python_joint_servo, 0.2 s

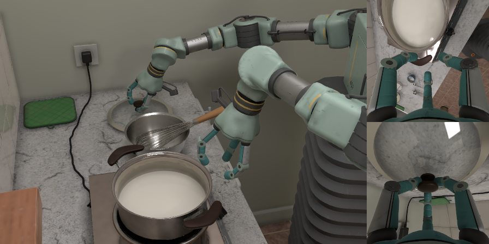R joints 75 29 -83 50 -133 69 135, 737 -317 49, 43 -6 -90, 57 79 22, 29, tips 0 -23 146, 18 11 146, -20 11 146. L joints 131 58 -118 125 -112 94 -80, 447 289 289, 29 2 -96, -40 -91 -14, 49, tips 0 33 147, 28 -16 146, -28 -16 146. Torso joints 480. Camera 459 1095 937, 7 -83 -56, -100 -8 0
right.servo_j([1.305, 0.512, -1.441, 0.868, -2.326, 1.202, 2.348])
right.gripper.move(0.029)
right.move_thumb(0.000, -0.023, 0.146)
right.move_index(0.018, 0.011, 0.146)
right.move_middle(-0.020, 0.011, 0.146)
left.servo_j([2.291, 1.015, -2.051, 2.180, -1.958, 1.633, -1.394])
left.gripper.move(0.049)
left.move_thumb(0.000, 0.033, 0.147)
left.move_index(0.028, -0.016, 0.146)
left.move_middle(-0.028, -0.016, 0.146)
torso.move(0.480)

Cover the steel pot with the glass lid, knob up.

right.servo_j([1.306, 0.510, -1.443, 0.865, -2.327, 1.204, 2.347])
right.gripper.move(0.014)
right.move_thumb(0.000, -0.012, 0.141)
right.move_index(0.004, 0.001, 0.138)
right.move_middle(-0.003, 0.003, 0.138)
left.servo_j([2.358, 1.093, -2.137, 1.987, -1.888, 1.764, -1.749])
left.move_index(0.028, -0.016, 0.147)
